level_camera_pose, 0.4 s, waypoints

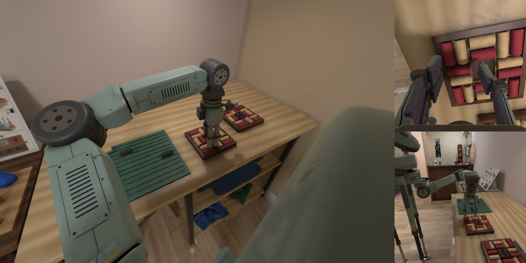R 47 400 437, 0 100 0, -32 0 95, 54. Base. Camera 475, 0 65 76, 100 0 0
R512600359500600500468500595054 B500500500

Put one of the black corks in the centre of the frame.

R495599356500600500522500597054
